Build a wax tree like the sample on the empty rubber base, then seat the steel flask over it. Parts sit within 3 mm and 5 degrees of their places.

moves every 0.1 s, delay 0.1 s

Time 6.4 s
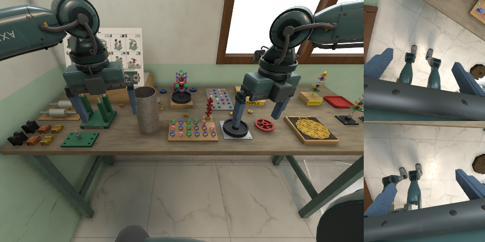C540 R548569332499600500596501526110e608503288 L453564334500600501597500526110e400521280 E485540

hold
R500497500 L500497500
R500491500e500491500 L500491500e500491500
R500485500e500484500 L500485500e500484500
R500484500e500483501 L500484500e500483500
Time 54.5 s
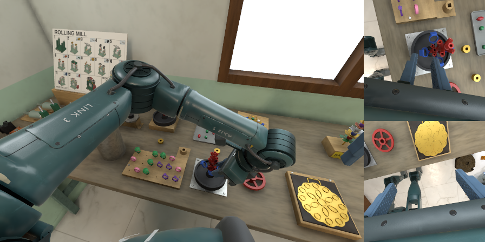C541 R594568293499600501596501473110e623503223 L525610318466588534565495576026e475540321 E516541

L463499502501520502500
L461500505502520502500
L460501507502519501500
L460502508501519501500
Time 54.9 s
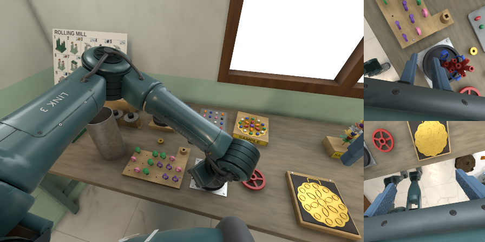C541 R594568293499600500596501473110e623503223 L510610319475586545584496554026e461535326 E516541

L460502509501519502500e452494502
L460502510502519502500e448496499
L460503511502519502500e446493495
L461504511502519502500
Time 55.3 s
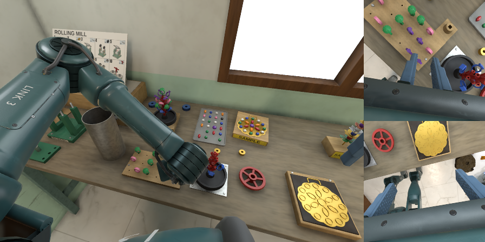C541 R594568293499600500596501473110e623503223 L495611322486584552595497532026e440532327 E516541

L462505510501519502500e440500484
L465507510501519501500e432511477
L467510510502519501500e430519470
L473514508502519501500e442520468
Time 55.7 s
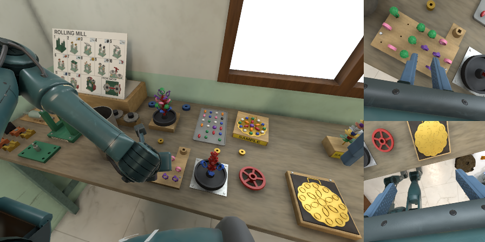C541 R594568293499600500596501473110e623503223 L477613328501583556600499501026e415532320 E516541

L481518505502518502500e455518472
L490518503501513501500e476514482
L496515501501507501500e489513492
L499508501
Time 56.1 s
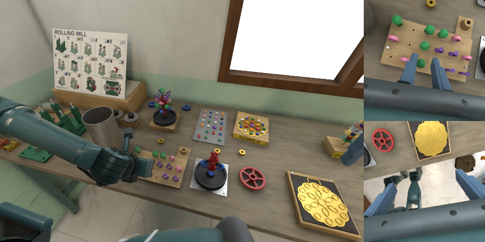C541 R594568293499600500596501473110e623503223 L468620330513582556597501476026e396539309 E516541

L500503500
hold
hold
L500506500e499506499
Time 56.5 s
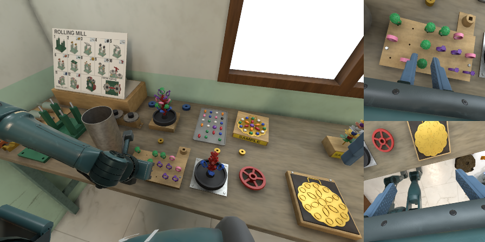C541 R594567293499600500596501473110e623503223 L468622330513581557597502474026e395541309 E516541

L500512500e498514498
L499516500e498518497
L500516500499500499500e498519495
L501512500e494521491
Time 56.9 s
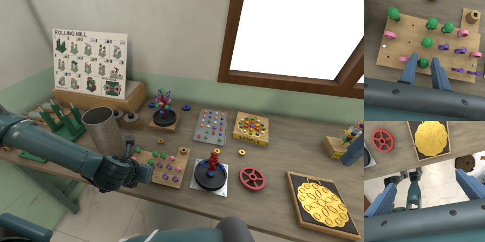C541 R594568293499600500596501473110e623503223 L468627330513581556597502474026e395546308 E516541

L500506501500500500500e491521488
L499503501e494515491
Le497506496
hold
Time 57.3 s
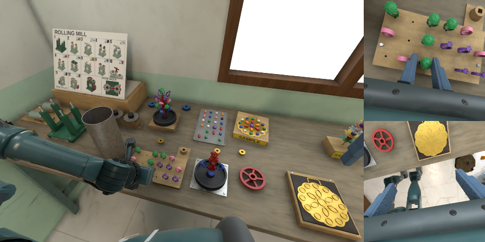C541 R594568293499600500596501473110e623503223 L468630330514582556597501474026e392554304 E516541

L500500500500500500495
hold
hold
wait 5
L499492499
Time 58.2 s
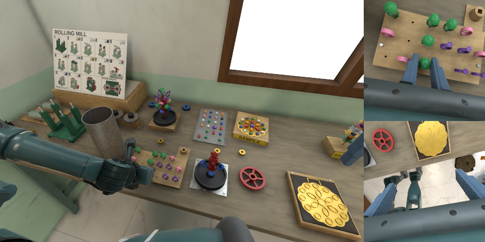C541 R594568293499600500596501473110e623503223 L468630330514582556597501474022e392554304 E516541

L500484499
L503477500496496499500
L509476503492492499500
L518478506489489499500
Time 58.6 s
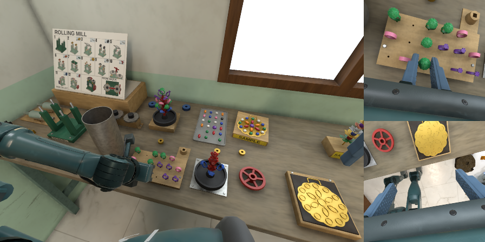C541 R594568293499600500596501473110e623503223 L468624330513583555597500476022e391552304 E516541

L526482508488487498500
L532485509487486498500
L535487509486486498500
L536489509486487498500
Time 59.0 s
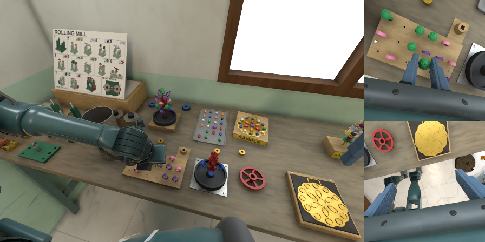C541 R594568293499600500596501473110e623503223 L478616333507591542600495495022e401548313 E516541

L536490510487487498500
L537491510487487498500
L538492509487487497500
L537492508487486497500
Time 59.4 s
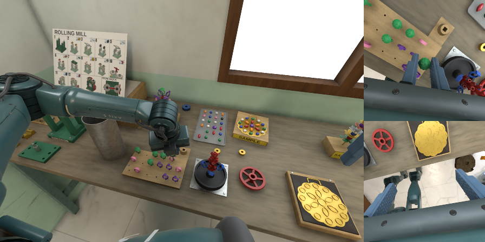C541 R594568293499600500596501473110e623503223 L493611337503597524599493515022e417547322 E516541

L537493508487486498500
L537495507487487498500
L535498505487487498500
L530503500487487497500
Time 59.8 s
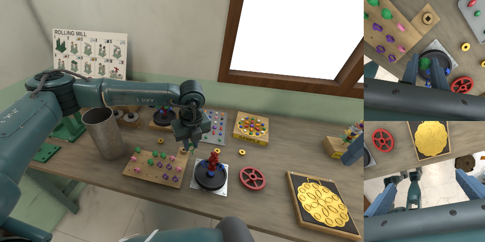C541 R594568293499600500596501473110e623503223 L509608340504600505593495536022e433548326 E516541

L525509495488488498500
L516511492492492499500
L508510492
L503506495
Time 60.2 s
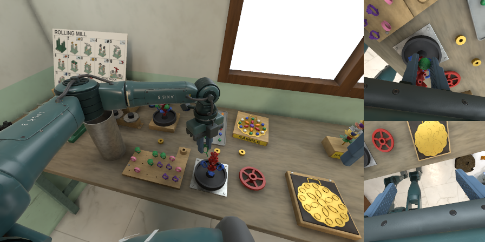C541 R594568293499600500596501473110e623503223 L520611338507599490586500551022e443552326 E516541

hold
hold
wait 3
L499499501
hold
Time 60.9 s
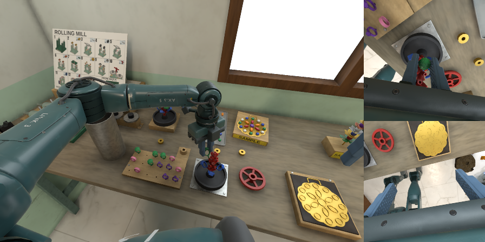C541 R594568293499600500596501473110e623503223 L521613337507599490586499551022e443553326 E516541

hold
hold
L501501499499499499500
L501502498
L501503498500499499500
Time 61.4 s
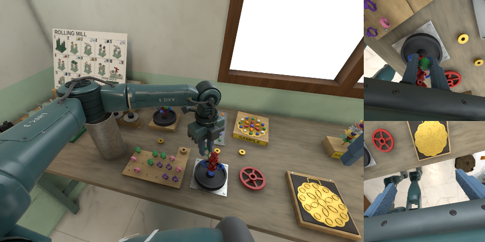C541 R594568293499600500596501473110e623503223 L521612337507599489586499552022e443553326 E516541

L501503497
L501503497
L502504497
L502504497
